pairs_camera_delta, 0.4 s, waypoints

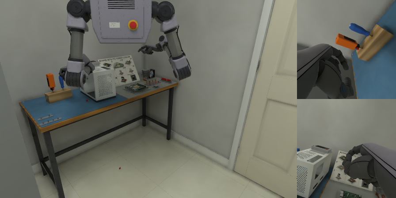R -37 -338 1446, -61 70 37, -53 -71 47, 0, tips 33 78 95, 26 110 121, 5 40 64, -11 38 58, -27 36 55. L -608 -126 1332, -39 92 5, 82 37 -44, 8, tips 16 -30 109, 22 -63 110, 5 -43 74, -11 -40 66, -27 -38 59. Base. Camera 1353, 1 -92 -38

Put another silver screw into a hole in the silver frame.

R: position x=+0 y=+0 z=+0 rotation rx=+0.0 ry=+0.0 rz=+0.0 thumb thumb_x=+0 thumb_y=+0 thumb_z=+0 index index_x=+0 index_y=+0 index_z=+0 middle middle_x=+0 middle_y=+0 middle_z=+0 ring ring_x=+0 ring_y=+0 ring_z=+0 little little_x=+0 little_y=-1 little_z=+1 | L: position x=-39 y=+89 z=-59 rotation rx=+1.4 ry=-26.8 rz=-12.3 grip=+1 thumb thumb_x=+0 thumb_y=+0 thumb_z=+0 index index_x=+0 index_y=+0 index_z=+0 middle middle_x=+0 middle_y=+0 middle_z=+0 ring ring_x=+0 ring_y=+0 ring_z=-1 little little_x=+0 little_y=+0 little_z=+0 | base forward=+0 left=+0 turn_left=+0.0
